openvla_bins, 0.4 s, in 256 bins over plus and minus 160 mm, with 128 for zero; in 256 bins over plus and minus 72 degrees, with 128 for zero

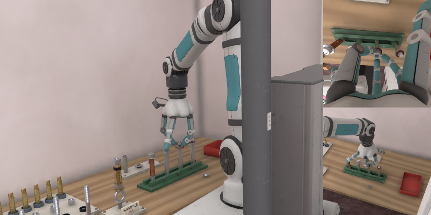R 61 113 1393, 5 98 20, 100 -4 -9, 26, tips 0 -21 147, 109 -35 133, 12 17 147, -13 17 147, -113 -36 129. Camera 1337, -5 -98 -20

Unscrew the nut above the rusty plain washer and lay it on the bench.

128 128 128 132 204 144 25 128 132 128 128 128 128 126 124 128 130 125 128 128 128 128
